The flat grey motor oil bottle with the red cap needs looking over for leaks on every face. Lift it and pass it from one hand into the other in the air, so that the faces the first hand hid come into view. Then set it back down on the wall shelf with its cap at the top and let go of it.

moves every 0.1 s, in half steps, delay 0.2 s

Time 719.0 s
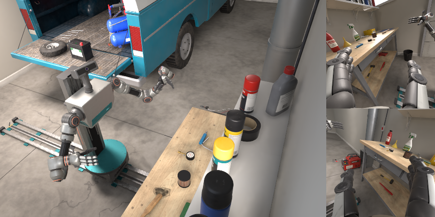C540 R378797506595507530531468410126t500425645i523574647m500574647r477574647e296863524 L485797676501507400404529501126t500576645i523426647m500426647r477426647e441864738

hold
R500498500 L500498500
R500494500e500494500 L500494500e500494500
R500486500e500486500 L500488500e500486500
R500480500e500480500 L500480500e499480499
R500474500e500474500 L500474500e500474500
R500468500e499468501 L500468500e499468501
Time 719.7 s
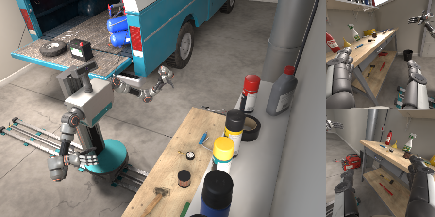C540 R378795506595507530531468410126t500425645i523574647m500574647r477574647e296860524 L485795676501507400404529501126t500576645i523426647m500426647r477426647e441861737

R500462500e499462501 L500462500e500462500
R500458500e500458500 L500458500e500458500
R500452500e500454497 L500452500e503454500
R500450500e500452494 L500448500e506452500
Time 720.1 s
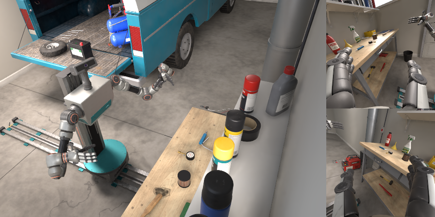C540 R378788506595507530531468410126t500425645i523574647m500574647r477574647e296854524 L485788676501507400404529501126t500576645i523426647m500426647r477426647e441855738

R500454500e502456496 L500452500e504456502
R500458500e501460499 L500460500e500460500
R500460500e500460500 L500462500e497462500
R500460500e499460501 L500462500e497460500
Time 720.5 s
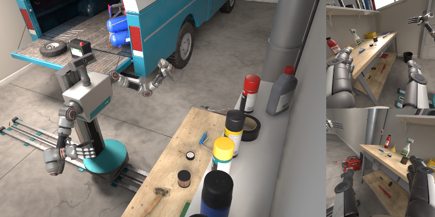C540 R378777506595507530531469410126t500425645i523574647m500574647r477574647e296842523 L485777676501507400404529501126t500576645i523426647m500426647r477426647e442843738

R500460500e501460501 L500460500e500460500
R500460500e500460500 L500458500e500458500
R500462500e500460500 L500460500e500460500
R500460500e500460500 L500460500e500460500
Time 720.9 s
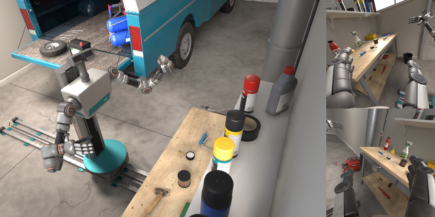C540 R378769506595507530531468410126t500425645i523574647m500574647r477574647e296835523 L485769676501507400404529501126t500576645i523426647m500426647r477426647e442836738

R500460500e500460500 L500460500e500460500
R500460500e500460500 L500462500e500460500
R500462500e501462501 L500462500e499462499
R500458500e500460500 L500458500e500458500
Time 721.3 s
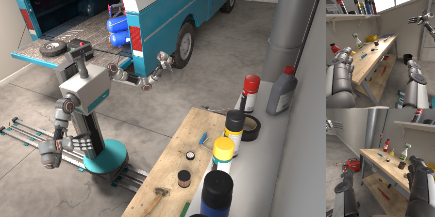C540 R378760506595507530531468410126t500425645i523574647m500574647r477574647e296826523 L485760676501507400404529501126t500576645i523426647m500426647r477426647e442827738

R500458500e500458500 L500458500e500458500
R500460500e500460500 L500460500e500460500
R500462500e500462500 L500462500e500462500
R500462500e500462500 L500462500e500462500
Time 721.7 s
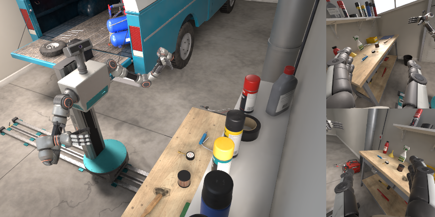C540 R378750506595507530531468410126t500425645i523574647m500574647r477574647e296815523 L485750676501507400404529501126t500576645i523426647m500426647r477426647e442816738

R500460500e500462500 L500462500e500462500
R500460500e500462500 L500462500e500462500
R500462500e500462500 L500462500e500462500
R500462500e500462500 L500460500e500460500
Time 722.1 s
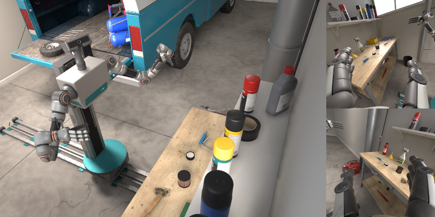C540 R378741506595507530531468410126t500425645i523574647m500574647r477574647e296806523 L485741676501507400404529501126t500576645i523426647m500426647r477426647e442807738

R500462500e499462501 L500462500e500460500
R500462500e500462503 L500462500e497462500
R500460500e501460501 L500460500e499460499
R500458500e500458500 L500458500e500458500
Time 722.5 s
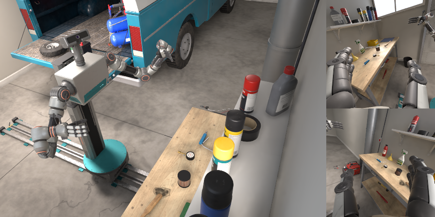C540 R378734506595507530531469410126t500425645i523574647m500574647r477574647e296800523 L485734676501507400404529501126t500576645i523426647m500426647r477426647e442801738

R500458500e500458500 L500458500e500458500
R500458500e500458500 L500458500e500458500
R500456500e500458500 L500456500e500458500
R500458500e500458500 L500458500e500458500
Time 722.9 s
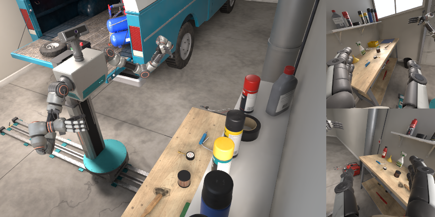C540 R378724506595507530531469410126t500425645i523574647m500574647r477574647e296788524 L485724676501507400404529501126t500576645i523426647m500426647r477426647e442789738

R500460500e500460500 L500458500e500458500
R500460500e500460500 L500460500e500460500
R500460500e500460500 L500460500e500460500
R500460500e500460500 L500460500e500460500
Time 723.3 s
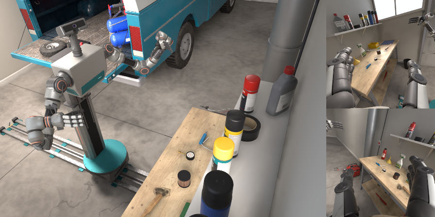C540 R378714506595507530531468410126t500425645i523574647m500574647r477574647e296779523 L485714676501507400404529501126t500576645i523426647m500426647r477426647e442780738

R500462500e500460500 L500462500e500462500
R500462500e500462500 L500462500e500462500
R500462500e500462500 L500464500e499462499
R500466500e500464503 L500466500e497464500
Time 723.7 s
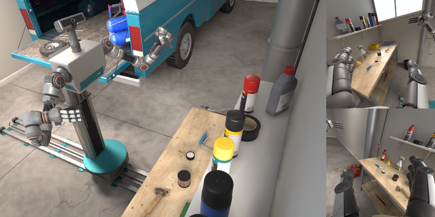C540 R378707506595507530531468410126t500425645i523574647m500574647r477574647e296773524 L485707676501507400404529501126t500576645i523426647m500426647r477426647e442774738

R500472500e500470508 L500472500e494468500
R500478500e500476506 L500478500e494476500
R500486500e499484501 L500484500e499484499
R500492500e500492500 Le501492499
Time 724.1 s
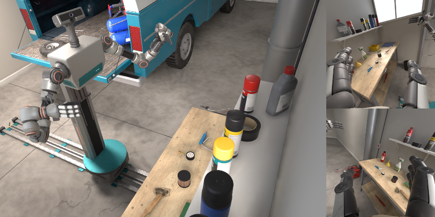C540 R378699506595507530531468410126t500425645i523574647m500574647r477574647e296765524 L485699676501507400404529501126t500576645i523426647m500426647r477426647e441766738

hold
hold
L500498500
hold
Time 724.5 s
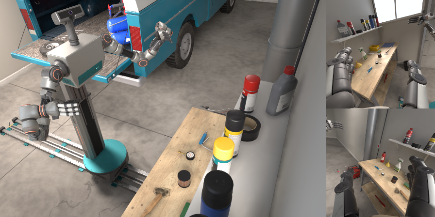C540 R378697506595507530531469410126t500425645i523574647m500574647r477574647e296763525 L485698676501507400404529501126t500576645i523426647m500426647r477426647e441764737

hold
E503507
E511529
E524561
E537591
E544610
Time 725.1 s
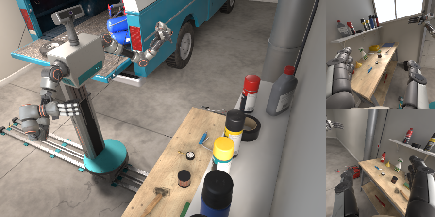C540 R378697506595507530531468410126t500425645i523574647m500574647r477574647e296763525 L485697676501507400404529501126t500576645i523426647m500426647r477426647e441764737

E544610
E537592
E524559
hold
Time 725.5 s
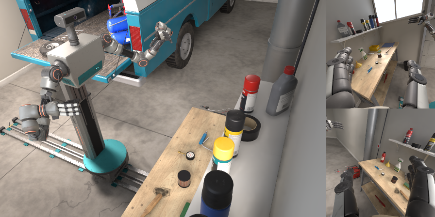C540 R378697506595507530531468410126t500425645i523574647m500574647r477574647e296763525 L485697676501507400404529501126t500576645i523426647m500426647r477426647e441764737

hold
hold
hold
hold
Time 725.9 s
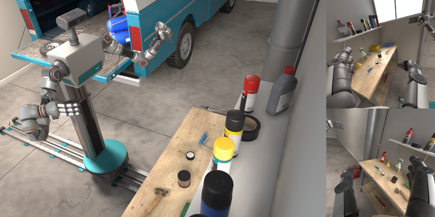C540 R378697506595507530531468410126t500425645i523574647m500574647r477574647e296763525 L485697676501507400404529501126t500576645i523426647m500426647r477426647e441764737

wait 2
B504500497
B512500491
B521500485
B529501478
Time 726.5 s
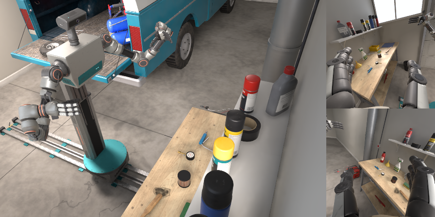C540 R378697505595507530530468410126t500425645i523574647m500574647r477574647e296763524 L486697675500507400404529502126t500576645i523426647m500426647r477426647e442764737

B538502472
B545502467
B552504462
B557506458
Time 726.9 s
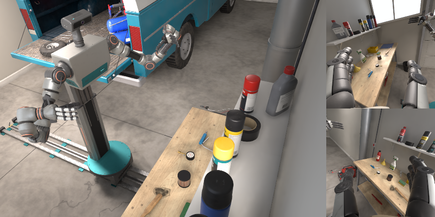C540 R379697495597507523524468408126t500425645i523574647m500574647r477574647e299763521 L499697657493507401405529509126t500576645i523426647m500426647r477426647e457764724

B561508455
B564511453
B566514451
B567516451
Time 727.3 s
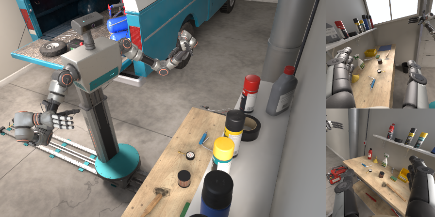C540 R381697480599507510511468406126t500425645i523574647m500574647r477574647e304763516 L521697624480507402407529522126t500576645i523426647m500426647r477426647e487764697

B566518451
B562521452
B558522454
B554522458
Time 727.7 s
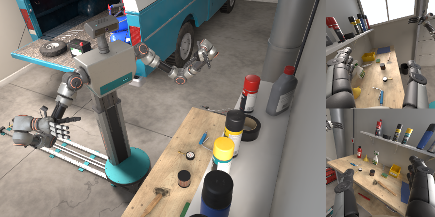C540 R383697465600507495497469405126t500425645i523574647m500574647r477574647e312763512 L544697586465507407411529535126t500576645i523426647m500426647r477426647e520764663

B548522462
B541520466
B534518471
B527515477
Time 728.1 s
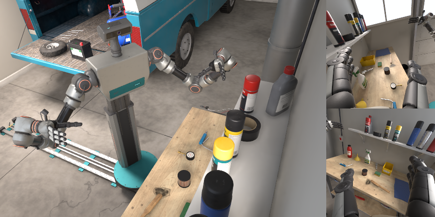C540 R385697455598507481484469406126t500425645i523574647m500574647r477574647e322763511 L561698553452507412417528547126t500576645i523426647m500426647r477426647e551764628

B519511484
B511507490
hold
hold
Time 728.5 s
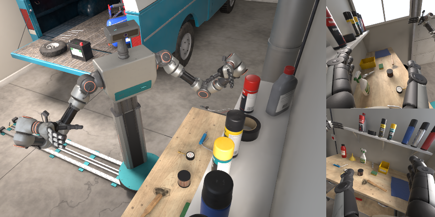C540 R386697452597507476479469407126t500425645i523574647m500574647r477574647e325763511 L566698541448507415419528552126t500576645i523426647m500426647r477426647e560764617

R498498503 L495494501 B500500500
R516486505503502502500t500506500i500494500m500494500r500494500 L501480494503494502500
R541472505506504506500t500511500i500489500m500489500r500489500 L513464482507486504500
R562460508508506509500t500511500i500489500m500489500r500489500 L521446475509478505500
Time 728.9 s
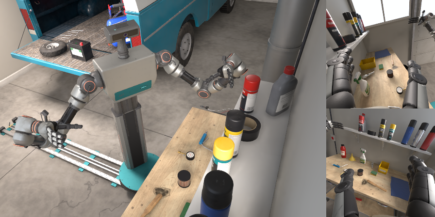C540 R385697453597507475479469407126t500425645i523573647m500573647r477573647e325763512 L565696541448507415419528551126t500576645i523426647m500426647r477426647e561763616

R571448513510508510500t500509499i500490499m500490499r500490499 L520432473510472506500
R574442520510510510500t500507499i500490499m500490499r500490499 L519426472512470507500
R578440522511510509500t500506500i500496500m500496500r500496500 L521424468511468509500e537428484
R581440524513508510500t500505500 L526426467511468509500
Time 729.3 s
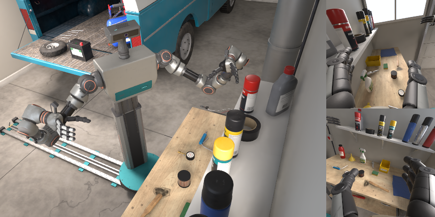C540 R399687455594516472476474406104t500437645i523559647m500559647r477559647e321753506 L570684534463512408410521539126t500576645i523426647m500426647r477426647e568754615

R579444523512508511500t500504502i500495501m500495501r500495501 L529432466512470507500
R569450521511508509500t500499500i500497500m500497500r500497500 L527442469510472506500
R557456521509508505500t500503500e533432455 L523450476508474507500
R554456522508508507500t500509500i500497500m500497500r500497500e577464431 L523454476508476507500
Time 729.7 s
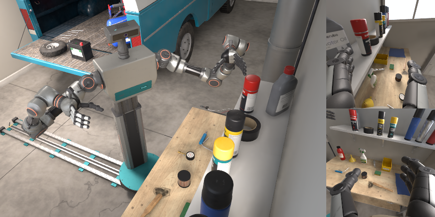C540 R416675460590528467472480406095t500442646i523554647m500554647r477554647e314727498 L576669527483520404403513520126t500576645i523426647m500426647r477426647e576737612

R566452526511508509500t500501499i500501500m500501500r500501500e601454422 L527450469510474506500
R577446531513508510500t500503500i500498500m500498500r500498500e599424432 L535448463512470507500
R579442539512508511500t500498499i500502500m500502500r500502500e601408445 L540450463512468507500e503458483
R577440547513510514500 L541452466512468507500e496426463
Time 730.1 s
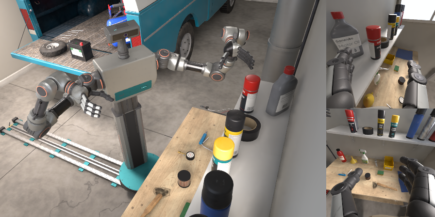C540 R432664466586537464467487407089t500445646i523553647m500553647r477553647e334709481 L583657519503529404400506499126t500576645i523426647m500426647r477426647e579718606

R574442552514510512500 L541452466514468508500
R572446551512510511500 L543458462512466507500
R569448552512510511500 L546466460513466505500
R568450558514510512500 L549470459512468507500
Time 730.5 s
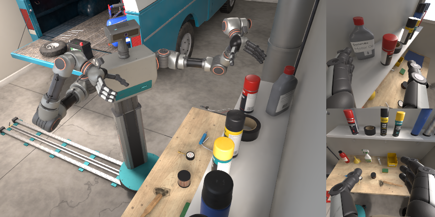C540 R448652476578549462461492408091t500445645i523554647m500554647r477554647e357688474 L593647512523538411403502475126t500576645i523426647m500426647r477426647e578701598

R565452563514510512500e570396527 L552478463512468507500
R560456565512510511500e550396538 L552484465512470507500
R548462560510508510500e539410541 L548488470510474506500
R538468554509506508500e534428538 L541494473510476503500
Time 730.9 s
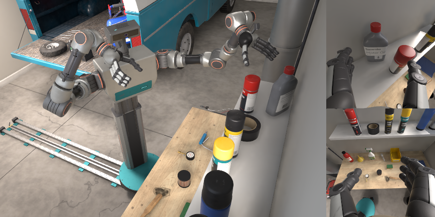C540 R461643488571560462455497411092t500444645i523554647m500554647r477554647e371671476 L604643504538547421410500457126t500576645i523426647m500426647r477426647e574690592

R529476542507504504500e523446532 L533500475508480502500
R520484530505504503500e512458528 L525500480506486501500
R512492516e504476516 L514502487503492499500
hold
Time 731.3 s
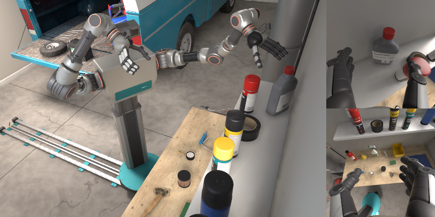C540 R469637499565566463451499413092t500444645i523554647m500554647r477554647e379654485 L612642499548554431418500443126t500576645i523426647m500426647r477426647e569679587

hold
hold
L504520486
L509540473
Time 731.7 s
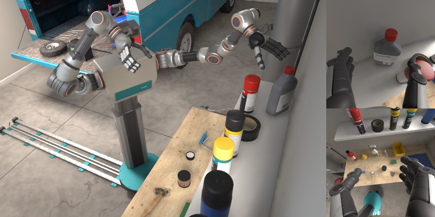C540 R470636500565567463450500413092t500444645i523554647m500554647r477554647e380651487 L614642499550554432419500441126t500576645i523426647m500426647r477426647e568677585

L513558461
L514570455
L514572455499500502500
L513568457
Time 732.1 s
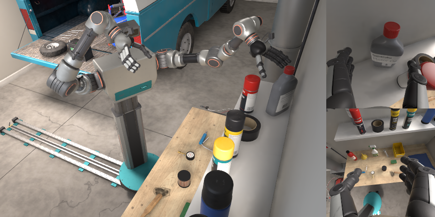C540 R470636500565566463450500413092t500444645i523554647m500554647r477554647e380651487 L616652492550554432419501441126t500576645i523426647m500426647r477426647e568682584

L512560463
L509554468
L507546472
L507538476t500497500i500503500m500503500r500503500
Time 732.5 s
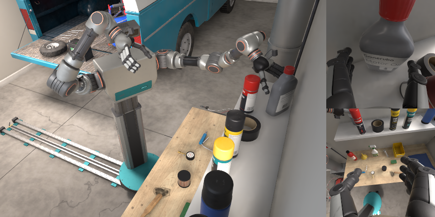C540 R470636500565567463450500413092t500444645i523554647m500554647r477554647e380651487 L619666483549554432419500441126t500576645i523426647m500426647r477426647e569690581

L507530481t500492500i500509500m500509500r500509500
L505522487t500488500i500512500m500512500r500512500
L501510494t500489500i500511500m500511500r500511500
L501502498t500491500i500511500m500511500r500511500
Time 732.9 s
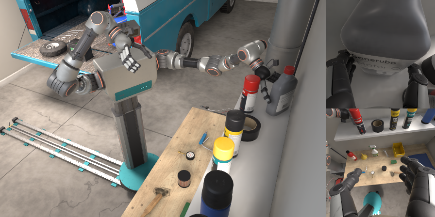C540 R470636500565567463450500413092t500444645i523554647m500554647r477554647e380651487 L620674478549554432419500441116t500568645i523435647m500435647r477435647e568694579

Lt500498502i500502501m500502501r500500501
Lt500486504i500507502m500507502r500504501
Lt500472505i500513503m500513503r500509502
Lt500468503i500515502m500515502r500513501
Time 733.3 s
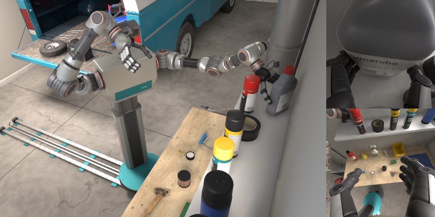C540 R470636500565567463450500413092t500444645i523554647m500554647r477554647e380651487 L620675478549554432419499441112t500567646i523437647m500437647r477440648e568694579

Lt500468502i500520502m500520502r500514501
Lt500468500
Li500521501m500521501
hold
R500500500
hold
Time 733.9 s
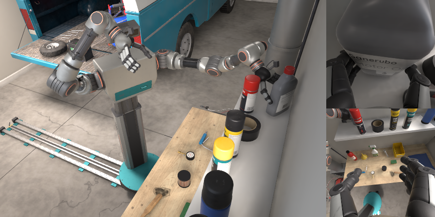C540 R470636500565567463450500413092t500444645i523554647m500554647r477554647e380651487 L620675478549555432419499441109t500565646i523438647m500438647r477444648e568694579

L499492502
L498474503
L493456517
L482444538498502499500
L474454566498504499500i500520502r500507500
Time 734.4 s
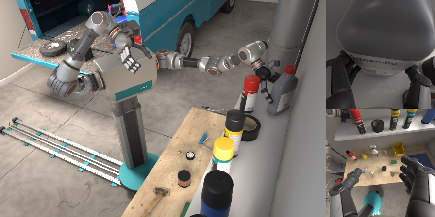C540 R470636500565567463450500413092t500444645i523554647m500554647r477554647e379651487 L621672478549555432419500441109t500564646i523438647m500438647r477446648e568693579

L465466593498504499500t500468501r500502500
L459484603498506499500i500525501m500521501r500508499e539540564
L453492602500508500500t500468499i500529501m500515501e534540566
L441496591500510500500e528532560
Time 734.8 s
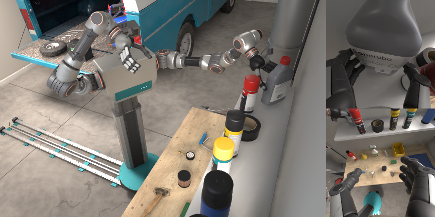C540 R470636500565567463450500413092t500444645i523554647m500554647r477554647e380651487 L615665493548555431418500443099t500561646i523436646m500444647r477453648e572693587

L424494579500514500500i500529501r500503500e520530553
L411494562500518500500
L402496542500522500500
R495498501500500500500 L396500521500526500500
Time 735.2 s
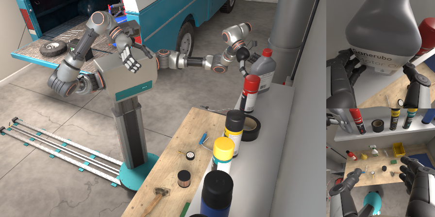C540 R470636500565567463450500413092t500444645i523554647m500554647r477554647e380652487 L599666513541554427413500451099t500560646i523436646m500443647r477457648e579703602

L393504501500528500500
L392506486499528502500
L393508477499530502500t500469499i500531501m500516501r500502500e487518462
L395508474500530500500
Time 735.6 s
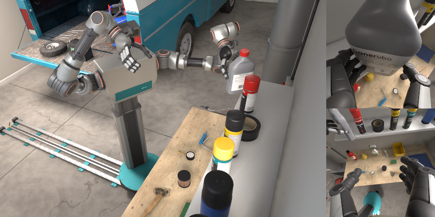C540 R470636500565567463450500413092t500444645i523554647m500554647r477554647e380651487 L576667514526555420405500469099t500560646i523435646m500443647r477457648e579706601

L396508472500530500500
L396508472499530502500
L398508469499530502500
L402508466498528499500e472516445
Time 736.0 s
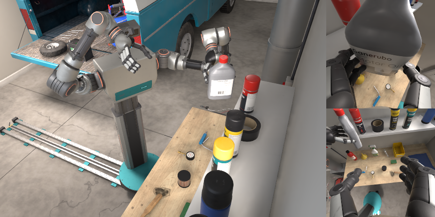C540 R470636500565567463450500413092t500444645i523554647m500554647r477554647e379651487 L556670508510555417401500488099t500560646i523436646m500444647r477457648e576708594

L403508465498528499500e471514446
L401510464499528502500e471512451
L400510465499528502500e466512448
L402508466497528501500
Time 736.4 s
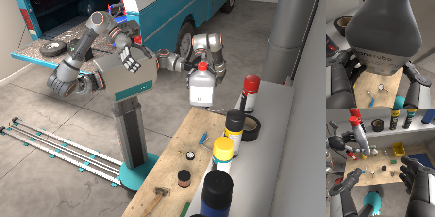C540 R470636500565567463450500413092t500444645i523554647m500554647r477554647e380651487 L534673500492556417400500509099t500560646i523436646m500444647r477457648e570710582

L406508467497528501500
L416508470497526501500
L427506474499522502500
L442502480499516502500
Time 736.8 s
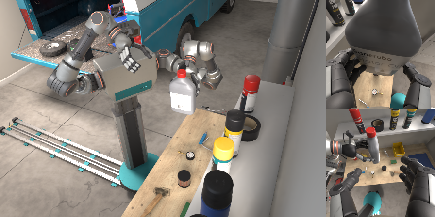C540 R470636500565567463450500413092t500444645i523554647m500554647r477554647e379651487 L513676491475555421405500530099t500560646i523436646m500444647r477457648e563712571

L457500487497512501500e474508473
L472498493497508501500e482510483
Le494504494
L499496502
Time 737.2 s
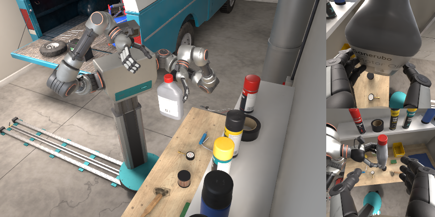C540 R470636500565567463450500413092t500444645i523554647m500554647r477554647e380651487 L500678486465555424409499542099t500560646i523436646m500444647r477457648e555714563

hold
hold
hold
L498494503497500501500
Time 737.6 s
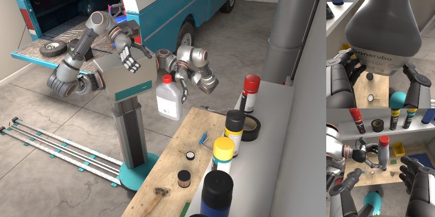C540 R470636500565567463450500413092t500444645i523554647m500554647r477554647e380651487 L500678486465555424409499541099t500560646i523436646m500444647r477457648e555714563

L497494505
hold
hold
hold
hold
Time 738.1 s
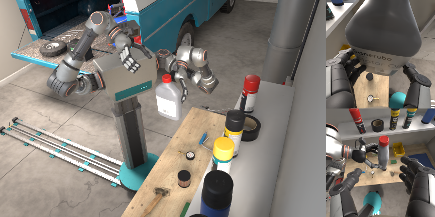C540 R470636500565567463450500413092t500444645i523554647m500554647r477554647e380651487 L500678487465555424409499542099t500560646i523436646m500444647r477457648e555714563

R512518491501502498500t500506500i500496500m500496500r500496500
R526538478503504499500
R541554466504504498500i500496500m500496500r500496500
R549564459505506496500i500496500m500496500r500496500 Lt500470499i500532501
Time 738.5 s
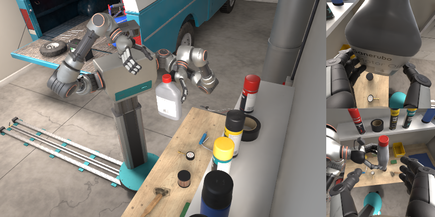C540 R472639498565567463449501414088t500447645i523553647m500553647r477553647e380652486 L500678487465555424409499542099t500560646i523436646m500444647r477457648e555714563

R552568458504506498500i500496500m500496500r500496500
R551564465501504498500t500501500i500496500m500496500r500496500
R548558470501502498500t500502500
R545548475t500506500i500495500m500495500r500495500
